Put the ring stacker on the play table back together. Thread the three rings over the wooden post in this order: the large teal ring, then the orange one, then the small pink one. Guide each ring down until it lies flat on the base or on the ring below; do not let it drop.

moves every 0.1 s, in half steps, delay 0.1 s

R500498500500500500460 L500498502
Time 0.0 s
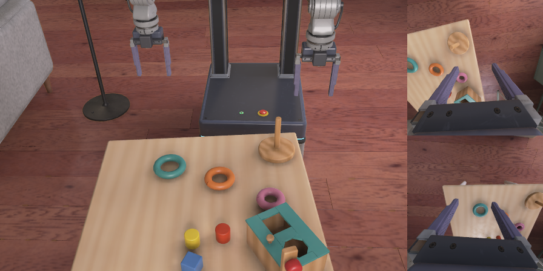C538 R453655529500600500599500489080e461592553 L566655491500600500599500489080e568592516

R500498490500500500460 L506498510494502502500
R500498474500500500460 L516496524486506504500
R500498454 L528494542476510506500
R498498440 L536490556468514508500
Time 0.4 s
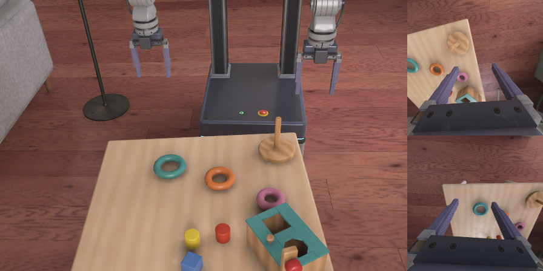C538 R453655526500600500599500489077e461592551 L567655493498600495599501487080e570592519

R496498430500500500463 L540484566462518510500
R496498426 L542476570460518512500
R498498426 L542470568458518512500
R498498426 L542466568460518512500
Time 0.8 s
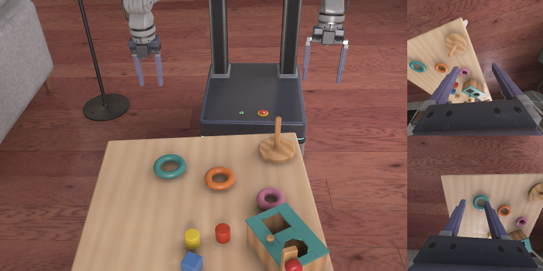C538 R453655513500600501599500489041e460592538 L575652505490595472597503475080e580592544

R498498426 L542460568460518510500
R496498426 L542456568460516510500
R498498432 L538454564462514510500
R498498444 L532458554468514508500
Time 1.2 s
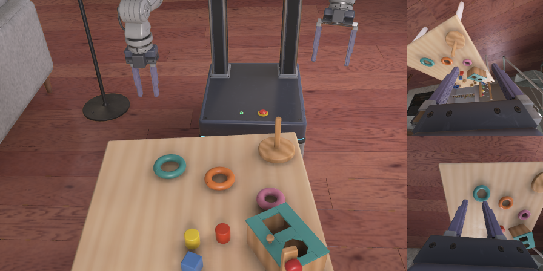C538 R452655499500600501599500489035e459592524 L583645518479584450593502464080e592592571

R498498458 L524466540476510506500
R498498470 L516476528484508504500
R498498482 L510484518
R500498492 L504492508496502502500
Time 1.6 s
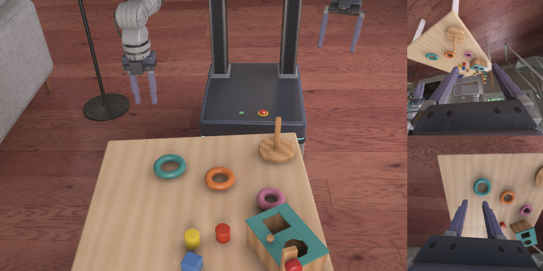C538 R452655491500600500599500489035e458592515 L587640525472575440591500458080e600592587

L502496504
hold
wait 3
R500504500e500506502 L500504500e500506500
R500514500e500516502 L500514500e500516500
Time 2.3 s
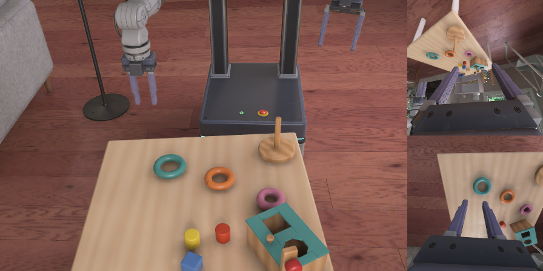C538 R452655490500600500599500489035e458592514 L587639526472574440591500457080e601592588

R500526500e500528502 L500526500e500528500
R500538502e500538502 L500538502e500538500
R500548502e500546502 L500548502e500546498
R500558502e500552502 L500558502e500552496
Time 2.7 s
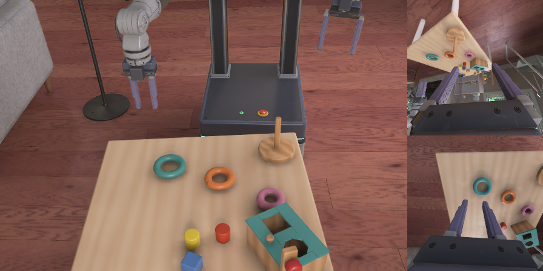C538 R452659490500600500599500489035e458597514 L587643525472574439590500457080e601597588

R500564500e500552502 L500564500e498552492
R500564500e500552500 L500562500e498552492
R500562500e500552500 L500558500e500552496
R500562502e500552502 L500554502e500552500
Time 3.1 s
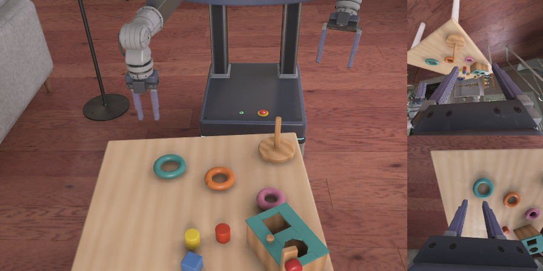C538 R452669490500600500599500489035e458607514 L587654525472576441590500457080e601607587

R500564502e500552502 L500556502e500552498
R500562500e500552502 L500558500e500552498
R500562500e500552500 L500556500e500552496
R500562500e500552500 L500556500e502552498
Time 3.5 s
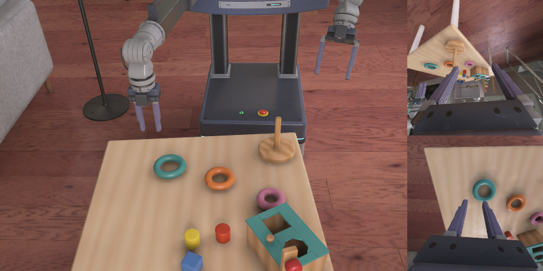C538 R452679490500600500599500489035e458617515 L587664526472576441591500457080e601617587

R500564502e500552502 L500556502e500552500
R500560500e500550502 L502556500e502550498
R500562500e500550502 L500556500e500550498
R500562500e500550502 L500558500e500550498
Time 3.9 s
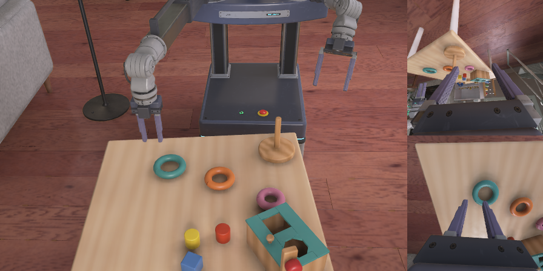C538 R452690490500600500599500489035e458627514 L587674526472576441591500457080e601627587

R500560502e500552502 L500556502e500552500
R500562502e500552502 L500554502e502552500
R500560500e500550502 L500554502e502550500
R500554500e500550500 L500550500e502550502
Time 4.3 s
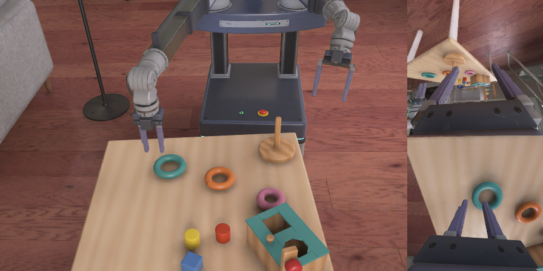C538 R452700490500600500599500489035e458637515 L587684526472575441590500457080e601637587

R500546500e500548502 L500540500e502548504
R500532502e500534502 L500528500e502534504
hold
hold
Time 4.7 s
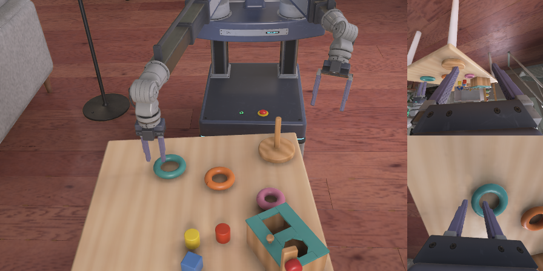C538 R452708490500600500599500489035e458646514 L587692526472574439591500457080e601646588

R500496500
hold
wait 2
R500500500 L500500502
R500502500 L500502502
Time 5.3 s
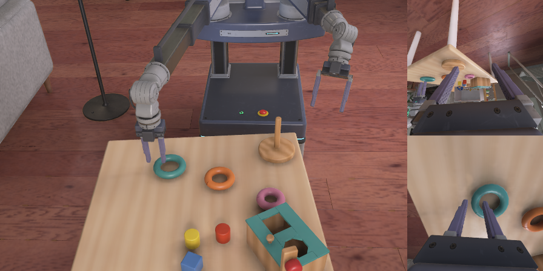C538 R452709490500600500599500489035e458646514 L587693525472574439591500457080e601646588

R500504500 L500504500
R500504502 L502504500
R500506502 L502506500
R500506500 L500506502
